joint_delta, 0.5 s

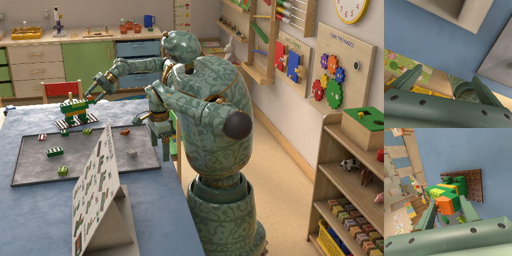R joints 132 112 -106 133 -122 56 93, 492 -434 107, 79 13 -60, -59 -9 -80, 50. L joints 163 70 -118 131 158 -119 99, 393 300 163, 0 0 -100, 0 -100 0, 110. Torso joints 152. Base. Camera 819 1598 893, -35 -83 -43, -92 39 0

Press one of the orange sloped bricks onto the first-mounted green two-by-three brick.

R501502491499497485505460 L500499500500500500500500 B500500500
